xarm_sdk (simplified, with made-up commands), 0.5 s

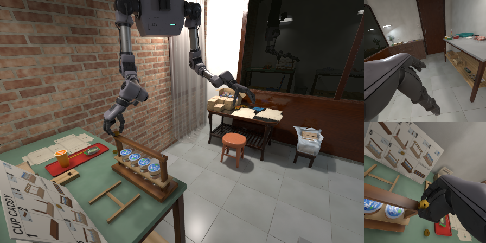R 391 -413 1012, -2 -1 -100, 20 -98 1, 22, tips 15 27 124, 22 63 125, 5 64 125, -12 43 55, -28 40 51. L 457 353 1049, 44 -22 -87, -75 -62 -23, 96, tips 15 12 123, 26 -105 124, 5 -106 125, -16 -106 122, -40 -102 103. Base. Camera 1192 -435 1380, -82 40 -40, 45 89 -3
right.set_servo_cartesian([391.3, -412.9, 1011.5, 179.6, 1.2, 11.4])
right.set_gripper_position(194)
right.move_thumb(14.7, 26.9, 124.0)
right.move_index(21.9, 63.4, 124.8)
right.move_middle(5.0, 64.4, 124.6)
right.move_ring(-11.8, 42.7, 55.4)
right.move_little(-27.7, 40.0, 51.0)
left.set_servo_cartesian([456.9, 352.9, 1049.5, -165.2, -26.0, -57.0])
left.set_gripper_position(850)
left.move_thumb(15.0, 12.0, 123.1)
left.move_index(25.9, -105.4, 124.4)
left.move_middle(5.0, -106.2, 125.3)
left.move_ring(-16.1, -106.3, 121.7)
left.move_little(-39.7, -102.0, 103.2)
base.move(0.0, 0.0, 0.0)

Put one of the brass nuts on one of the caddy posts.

right.set_servo_cartesian([391.7, -415.6, 1011.2, 178.8, 0.1, -40.9])
right.set_gripper_position(61)
right.move_thumb(16.7, 45.9, 119.0)
right.move_index(21.9, 57.0, 123.0)
right.move_middle(5.0, 54.3, 120.5)
right.move_ring(-11.6, 42.4, 55.7)
right.move_little(-27.4, 39.8, 51.3)
left.set_servo_cartesian([457.5, 353.2, 1049.8, -165.2, -26.0, -57.1])
